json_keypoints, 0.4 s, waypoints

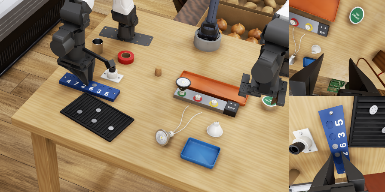R 380 -326 26, 0 -2 -100, 99 -13 0, 25. L 389 216 125, 7 -2 -100, 1 100 -2, 75. Camera 1507 140 1054, -72 -18 -67, -28 96 6
{"right": {"points": [380.5, -323.7, 146.0, 357.6, -323.3, 26.1, 402.4, -329.0, 26.0]}, "left": {"points": [380.7, 217.4, 245.0, 389.4, 263.0, 124.6, 388.7, 168.0, 126.0]}}

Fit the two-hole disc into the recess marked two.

{"right": {"points": [385.5, -321.6, 158.7, 364.6, -321.5, 38.4, 409.5, -326.9, 39.0]}, "left": {"points": [380.7, 217.4, 244.9, 389.4, 263.1, 124.5, 388.7, 168.1, 126.0]}}
